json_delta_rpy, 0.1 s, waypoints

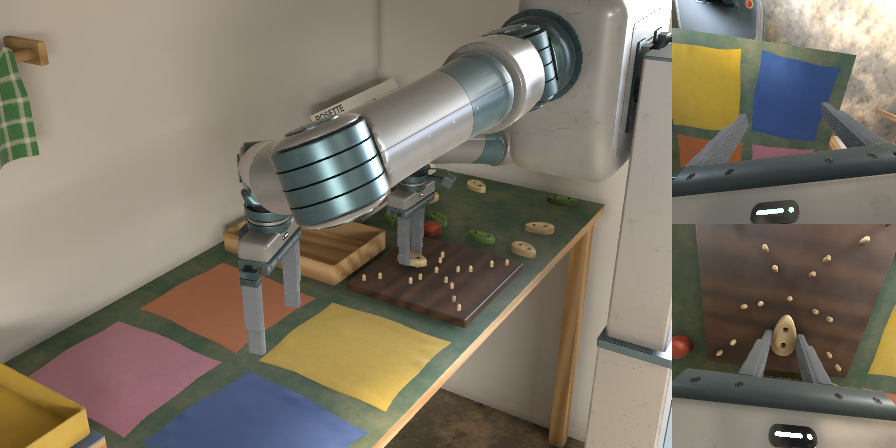R 435 -125 48, 0 0 -100, 1 100 0, 42. L 337 473 222, 0 0 -100, -27 96 0, 128. Base. Camera -358 1290 890, 52 -74 -43, -82 -57 -2

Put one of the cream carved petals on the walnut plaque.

{"right": {"position": {"x": 0.0, "y": -0.3, "z": -3.3}, "rotation": {"roll": -0.2, "pitch": 0.1, "yaw": 0.2}, "grip": 0.25}, "left": {"position": {"x": -0.2, "y": -0.5, "z": 0.6}, "rotation": {"roll": 0.1, "pitch": -0.1, "yaw": -0.5}}, "base": {"forward": 0.1, "left": -0.1, "turn_left": 0.0}}
